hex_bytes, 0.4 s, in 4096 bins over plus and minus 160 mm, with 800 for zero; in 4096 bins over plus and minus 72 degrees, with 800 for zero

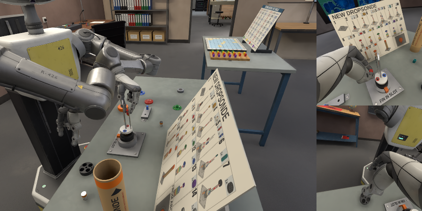R -302 403 476, -24 93 -28, -77 0 64, 40, tips 12 12 134, 17 89 136, 7 47 80, -11 44 71. L -128 412 651, -8 92 -37, -96 3 29, 0, tips 17 -38 134, 17 -61 135, 7 -48 68, -11 -46 60. Base. Camera 566, -1 52 86, 100 1 0

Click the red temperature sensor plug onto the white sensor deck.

8008008008008008009C78008008008008008008008008008008008008068289A080F7F67E2FEF800800800800800800800800800800800800800800800
